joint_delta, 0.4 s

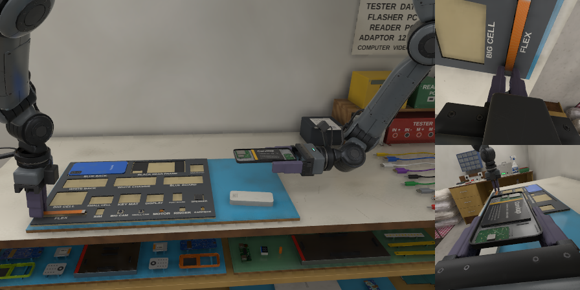R joints -12 17 -35 48 -55 52 139, 154 -36 100, 37 93 0, 93 -37 0, 77. L joints -7 49 -23 67 -40 -30 -52, 283 529 34, 5 10 -99, -93 38 -1, 11. Torso joints 693. Base. Camera -499 472 499, 81 -42 -40, -46 -89 1

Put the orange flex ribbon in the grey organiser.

R500500499500500501500486 L500497497496505501497497
